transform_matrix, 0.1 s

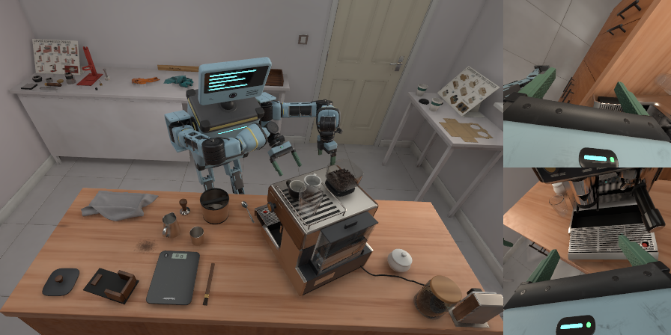R 491 142 209, 82 12 -57, 15 -99 1, 110. L 478 377 176, 11 13 -99, 98 -16 9, 110. Base. Camera 1263 -500 1075, -65 37 -66, 46 89 3
right matrix: 0.559 0.146 0.816 0.491 0.089 -0.989 0.116 0.142 0.824 0.008 -0.566 0.209; gripper: 0.110
left matrix: 0.146 0.983 0.114 0.478 0.979 -0.160 0.127 0.377 0.143 0.093 -0.985 0.176; gripper: 0.110
base: 0.000 0.000 0.000

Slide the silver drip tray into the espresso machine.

right matrix: 0.565 0.063 0.823 0.482 0.042 -0.998 0.047 0.120 0.824 0.008 -0.566 0.164
left matrix: 0.146 0.983 0.114 0.478 0.979 -0.160 0.127 0.378 0.143 0.093 -0.985 0.176
